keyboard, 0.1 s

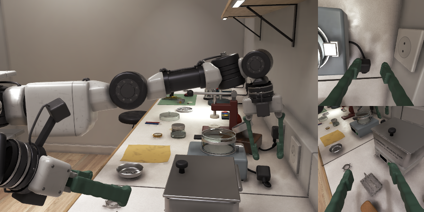R -106 263 507, 52 54 66, 78 0 -62, 85. L 294 330 815, 15 99 -6, 95 -16 -27, 45. Camera 410, 0 23 97, 100 2 0

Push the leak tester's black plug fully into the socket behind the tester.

L> a3 s9 k1 q2 j1
